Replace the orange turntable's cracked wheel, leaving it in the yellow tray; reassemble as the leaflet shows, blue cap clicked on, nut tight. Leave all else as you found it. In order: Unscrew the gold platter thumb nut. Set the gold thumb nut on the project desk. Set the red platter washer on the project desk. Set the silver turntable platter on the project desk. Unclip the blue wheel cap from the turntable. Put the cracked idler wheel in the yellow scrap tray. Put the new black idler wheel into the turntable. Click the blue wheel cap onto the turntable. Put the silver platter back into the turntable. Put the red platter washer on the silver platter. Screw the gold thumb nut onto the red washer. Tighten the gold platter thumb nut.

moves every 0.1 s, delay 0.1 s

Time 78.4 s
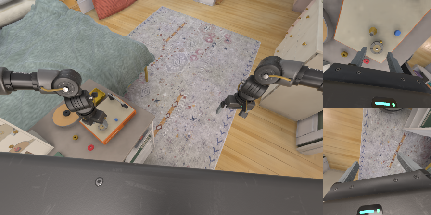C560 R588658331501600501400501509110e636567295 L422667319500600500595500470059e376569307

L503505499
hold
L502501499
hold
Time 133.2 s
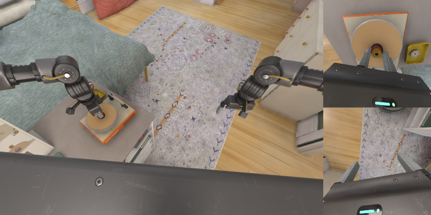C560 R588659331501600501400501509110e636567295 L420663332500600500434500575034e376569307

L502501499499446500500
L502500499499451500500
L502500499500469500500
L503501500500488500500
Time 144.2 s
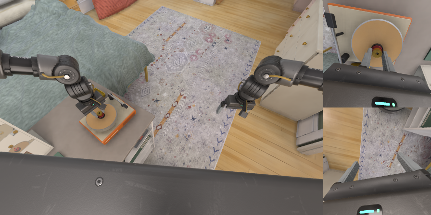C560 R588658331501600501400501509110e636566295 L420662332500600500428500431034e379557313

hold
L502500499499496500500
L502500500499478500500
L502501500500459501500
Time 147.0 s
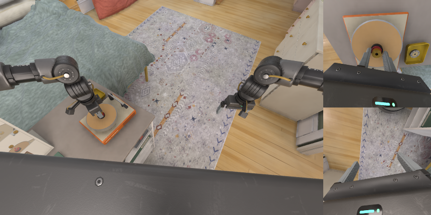C560 R588658331501600501400501509110e636567295 L420662332500600500433500574034e376569307

L503500500500447500500
L502501499500450501500
L502501499499468500500
L502500500500488500500
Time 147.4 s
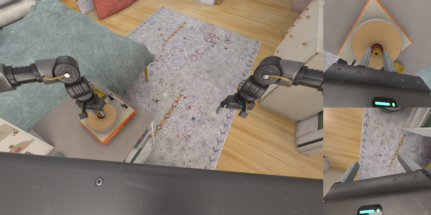C560 R588658331501600501400501509110e636567295 L420663332500600500401500511034e376571307

L502500500500498500500
L502501499500500500466
hold
hold
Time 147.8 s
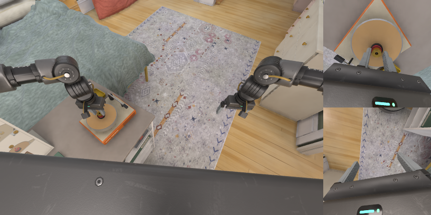C560 R588658331501600501400501509110e636567295 L420663332500600500400500506028e375571307

L501500499
hold
hold
L501500499499523501500
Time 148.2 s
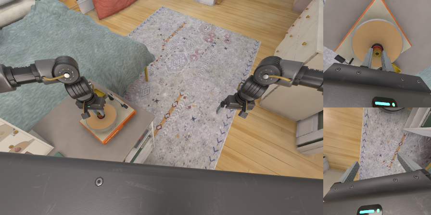C560 R588658331501600501400501509110e636567294 L420663332500600500400500506025e375571306

L501500499499545501500e488492491
L501500499500554500500
L501500499500555500500
L501500499500556501500
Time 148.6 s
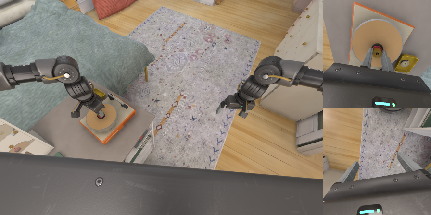C560 R588658331501600501400501509110e636567295 L420662332501600500422500562025e375569307

L501500499500555501500
L501500499500555501500e489493491
L501500500500556500500
L501500500500556500500
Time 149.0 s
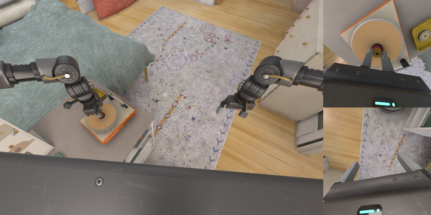C560 R588658331501600501400501509110e636567295 L420662332500600500491500600025e376568308

L501500500500556500500
L501500500500555501500
L501500500500555501500e489494491
L501500500500556500500
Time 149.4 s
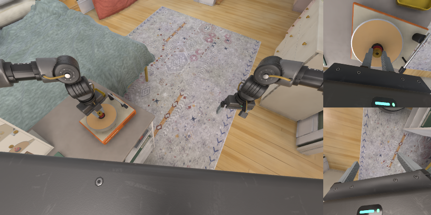C560 R588658331501600501400501509110e636567295 L420663332500600500566500575025e376566309

L501500500500555500500
L501500500500555500500e488494490
L501500500500555500500
L501500500500555500500
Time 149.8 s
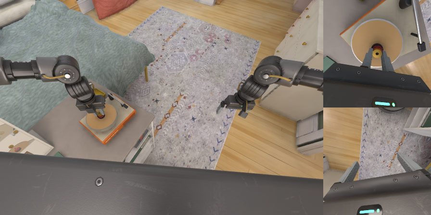C560 R588658331501600501400501509110e636566295 L420662332500600500600500504025e377564310

L501500500500554500500
L501500500500554500500e489493491
L501500500500555500500
L501500500500555500500
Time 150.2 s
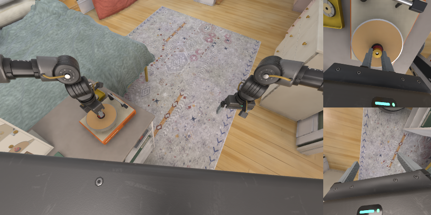C560 R588658331501600501400501509110e636567295 L420662332500600500573500432025e377562311

L501499500500553500500
L501499500500539500500
L502500500500524500500
L502500500500513500500
